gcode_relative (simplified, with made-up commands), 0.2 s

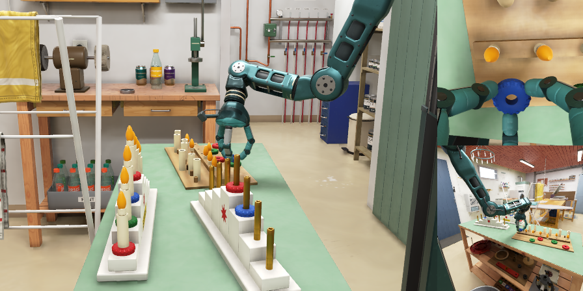R 469 -55 77, 0 0 -100, -20 -98 0, 35, tips 0 -23 152, 23 13 152, -24 14 152. Base. Camera 343 1351 479, 11 -96 -25, -99 -12 1

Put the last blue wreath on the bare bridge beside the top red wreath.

G91 G1 X-10.5 Y33.8 Z31.1 A-0.1 B-0.1 C-5.7 S20.4
